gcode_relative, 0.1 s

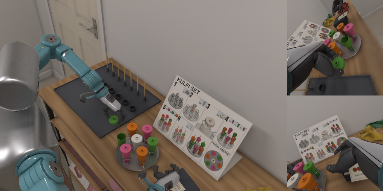R 479 -249 145, 31 84 -44, 94 -35 0, 29, tips 15 16 124, 15 77 125, 6 44 74. L 423 108 119, 0 0 -100, -61 79 0, 42, tips 15 -17 125, 22 -75 126, 4 -74 125. Base. Camera 99 -749 1083, 37 65 -67, 87 -49 1

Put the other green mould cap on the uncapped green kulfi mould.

T2 G91 G1 X-3.3 Y-20.3 Z6.8 A0.3 B-0.1 C-2.8 S27.1
